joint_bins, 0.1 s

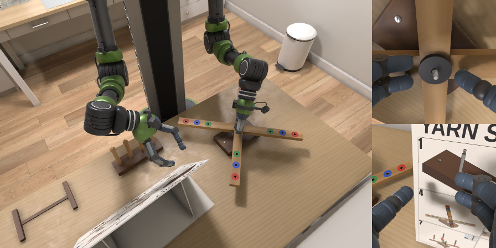R joints 10 21 98 68 -105 49, 663 -139 232, 64 51 -57, 62 -79 0, 47, tips 0 -33 146, 12 31 146, -12 32 147. L joints -3 6 108 23 -78 150, 545 150 80, 1 -4 -100, 82 -58 3, 41, tips 0 30 129, 12 -29 131, -12 -28 131. Torso joints 607. Base. Camera 1039 -211 874, -58 17 -80, 33 94 -4

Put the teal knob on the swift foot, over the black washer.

128 128 128 128 128 128 95 128 128 128 128 128 128 128 128 128 128 128 128 128 128 128 89 128 128 128 128 128 128 128 128 128 128 128 128 128
